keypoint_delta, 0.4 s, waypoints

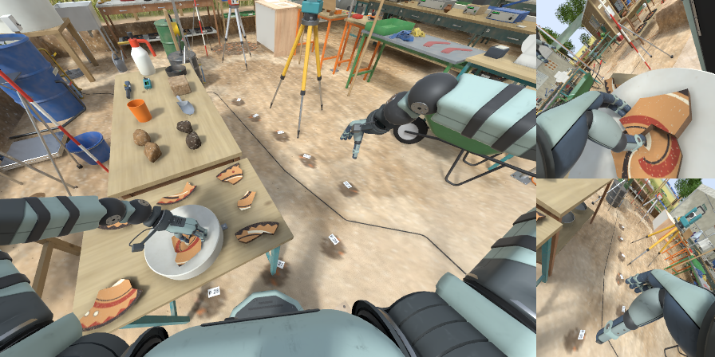R 266 398 446, -7 99 -8, -7 8 99, 81, tips 13 -10 103, 18 89 104, 3 90 105, -11 90 102. L -257 622 216, 10 99 -12, -99 9 -11, 44, tips 13 -12 104, 20 -69 105, 5 -69 105, -8 -34 55. Base. Head -6 52. Camera 1492, 0 79 61, 100 0 0

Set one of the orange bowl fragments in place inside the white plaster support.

R500500500 L501502500508499501492500499t500497500i500505500m500506500r500500500 B500500500 E501499
